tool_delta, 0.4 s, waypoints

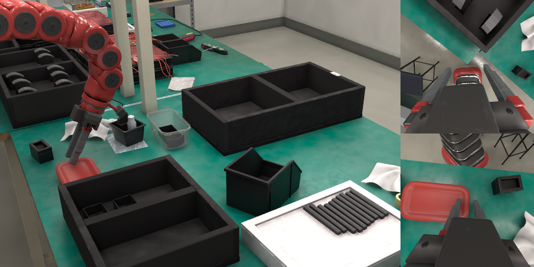R -357 637 1132, -45 86 -23, -45 0 89, 29. L -662 513 1378, 0 100 0, 95 0 -32, 80. Camera 675, -2 46 89, 100 3 0

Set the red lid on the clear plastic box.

R500500499500500500471 L500499500500500500500
